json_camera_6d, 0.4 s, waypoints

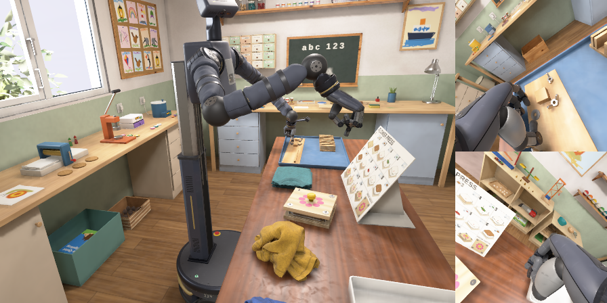R 359 -58 864, 4 94 33, 97 4 -26, 0, tips 21 44 80, 17 48 125, 6 43 74, -10 40 66, -22 39 60. L 441 -75 1956, 5 94 34, -13 34 -93, 18, tips 17 -24 106, 17 -70 107, 7 -44 74, -10 -40 66, -21 -39 59. Base. Camera 629, -5 -94 -34
{"right": {"position": [0.359, -0.058, 0.864], "rotation": [0.255, -0.331, 0.908, 0.966, 0.044, -0.255], "gripper": 0.000, "thumb": [0.021, 0.044, 0.080], "index": [0.017, 0.048, 0.125], "middle": [0.006, 0.043, 0.074], "ring": [-0.010, 0.040, 0.066], "little": [-0.022, 0.039, 0.060]}, "left": {"position": [0.441, -0.075, 1.956], "rotation": [0.991, 0.001, -0.134, -0.126, 0.344, -0.930], "gripper": 0.018, "thumb": [0.017, -0.024, 0.106], "index": [0.017, -0.070, 0.107], "middle": [0.007, -0.044, 0.074], "ring": [-0.010, -0.040, 0.066], "little": [-0.021, -0.039, 0.059]}, "base": [0.000, 0.000, 0.000]}

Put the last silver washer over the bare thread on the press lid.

{"right": {"position": [0.359, -0.057, 0.864], "rotation": [0.255, -0.331, 0.908, 0.966, 0.042, -0.256], "gripper": 0.000, "thumb": [0.021, 0.044, 0.080], "index": [0.017, 0.048, 0.125], "middle": [0.006, 0.044, 0.074], "ring": [-0.010, 0.040, 0.067], "little": [-0.022, 0.039, 0.060]}, "left": {"position": [0.442, -0.062, 1.961], "rotation": [0.991, 0.001, -0.133, -0.125, 0.345, -0.930], "gripper": 0.018, "thumb": [0.017, -0.024, 0.106], "index": [0.017, -0.070, 0.107], "middle": [0.007, -0.044, 0.074], "ring": [-0.010, -0.041, 0.065], "little": [-0.021, -0.039, 0.059]}, "base": [0.000, 0.000, 0.000]}
